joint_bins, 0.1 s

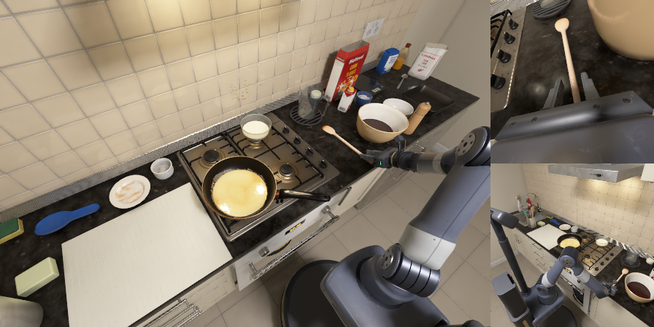R joints 56 38 100 83 46 55, 471 -322 24, 82 6 -56, 7 -100 -1, 36. Torso joints 467. Base. Camera 137 483 792, 56 -29 -78, -47 -88 -1

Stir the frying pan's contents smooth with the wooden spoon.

128 129 128 129 128 126 84 128 128 128 128
